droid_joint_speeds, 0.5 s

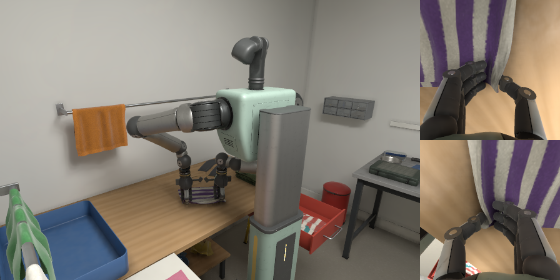R joints -9 8 -43 113 6 -99 58, 309 -18 805, 1 3 -100, 93 -36 0, 12, tips 0 -16 145, 23 14 146, 0 14 146, -23 14 146. L joints 77 33 -120 107 -56 -19 134, 391 153 805, -3 -3 -100, -90 44 1, 14, tips 0 17 145, 23 -15 147, 0 -15 147, -23 -14 146. Torso joints 835. Base. Camera -720 741 1550, 79 -53 -30, -55 -83 1

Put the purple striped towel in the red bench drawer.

[0.00, 0.01, -0.02, 0.02, 0.00, -0.02, 0.02, 0.82, 0.000, -0.015, 0.001, 0.000, 0.015, -0.001, 0.000, 0.013, 0.000, 0.000, 0.015, 0.000, 0.01, 0.02, 0.01, 0.04, -0.02, -0.01, 0.02, 0.81, 0.000, 0.013, 0.000, 0.000, -0.012, 0.000, 0.000, -0.013, -0.001, 0.000, -0.010, 0.000, 0.000, 0.000, 0.000, 0.000]
